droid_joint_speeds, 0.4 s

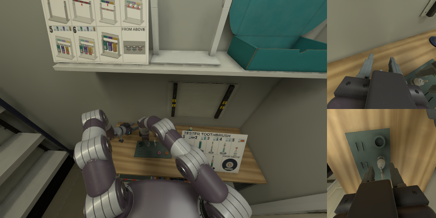R joints -41 75 -1 60 0 46 -55, 466 161 944, 0 -1 -100, 99 10 0, 44. L joints 28 56 26 83 -70 -52 14, 570 277 982, 72 -45 -53, -55 -84 -3, 45. Torso joints 856. Base. Camera 25 7 1736, 71 4 -70, 5 -100 0

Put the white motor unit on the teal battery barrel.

[0.00, 0.34, 0.01, -0.29, 0.02, -0.07, -0.02, 0.54, 0.00, 0.00, 0.00, 0.00, 0.00, 0.00, 0.00, 0.52, 0.000, 0.000, 0.000, 0.000]
